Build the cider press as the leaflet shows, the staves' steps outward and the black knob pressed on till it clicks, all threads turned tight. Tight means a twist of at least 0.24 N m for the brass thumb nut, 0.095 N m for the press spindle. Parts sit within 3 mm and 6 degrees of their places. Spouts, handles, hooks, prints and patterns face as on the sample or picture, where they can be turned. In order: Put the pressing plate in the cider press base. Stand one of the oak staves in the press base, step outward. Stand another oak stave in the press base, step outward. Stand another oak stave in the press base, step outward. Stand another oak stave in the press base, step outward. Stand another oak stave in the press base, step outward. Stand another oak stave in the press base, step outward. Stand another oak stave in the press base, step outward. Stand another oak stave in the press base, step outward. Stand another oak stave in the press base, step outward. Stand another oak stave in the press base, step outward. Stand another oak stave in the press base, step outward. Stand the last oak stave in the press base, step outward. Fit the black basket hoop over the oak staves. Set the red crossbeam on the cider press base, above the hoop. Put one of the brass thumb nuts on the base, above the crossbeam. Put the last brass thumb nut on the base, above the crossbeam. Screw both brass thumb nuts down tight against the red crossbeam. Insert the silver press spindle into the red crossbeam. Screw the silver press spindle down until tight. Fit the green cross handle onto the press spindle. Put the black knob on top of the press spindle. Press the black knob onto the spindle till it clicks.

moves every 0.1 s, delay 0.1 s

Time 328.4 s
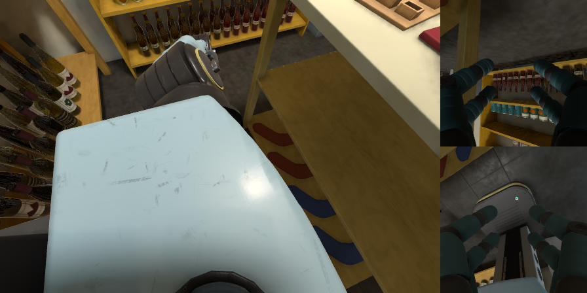C565 R564571214500600499487499401034t519475631i519525631m481525631r481474631e570522138 L504686383523562575404500529044t519530631i519470631m481471631r481529631e482577353 E572566

R499525500e500526500 L500525499e499526501
R499523500e500526501 L500522499e498524502
R499519500e499523501 L500518500e498520503
R500515499e500518500 L500514500e498515502
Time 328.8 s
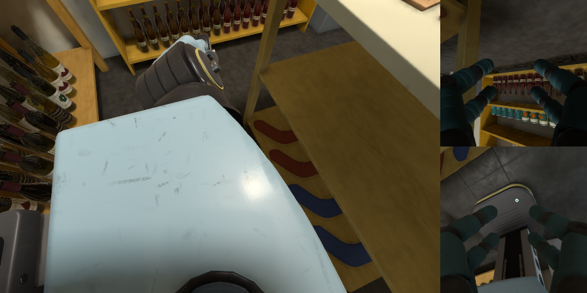C565 R564570214500600499487499401034t519475631i519525631m481525631r481474631e570521138 L504685383523562575404500529044t519530631i519470631m481471631r481529631e482577354 E572566

R500510499e500511500 L500510500e499511501
hold
hold
hold
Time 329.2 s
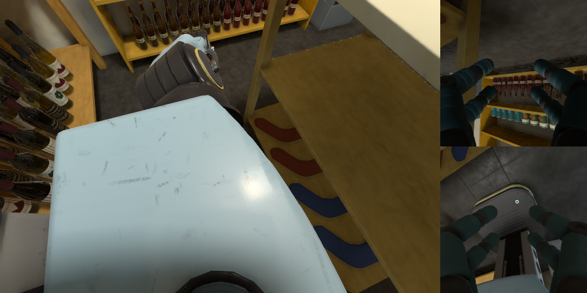C565 R564569214500600499487499401034t519475631i519525631m481525631r481474631e570521138 L505684383523562575404500529044t519530631i519470631m481471631r481529631e481576354 E572566

hold
R499503499 L499503500
R499509499e500509500 L499508500e501508500
R499516499e500517500 L500515500e500516500
R500524500e500524500 L500523500e500523500
